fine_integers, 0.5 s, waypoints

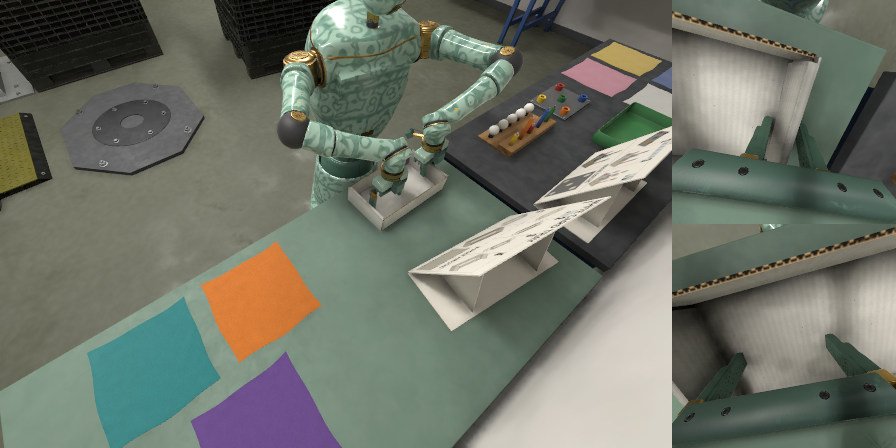R 497 -123 15, 0 0 -100, -18 98 0, 110. L 456 75 31, -2 17 -99, -19 97 17, 34. Base. Camera 1006 -571 818, -51 26 -82, 45 89 0
49725,-12342,1484,2871,-31282,-2,10997,45634,7466,3097,3041,-31112,-2620,3363,0,0,0

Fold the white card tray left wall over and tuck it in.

49669,-12393,647,2899,-31247,-67,11000,45729,7350,3505,3055,-31050,-2759,3379,25,57,3
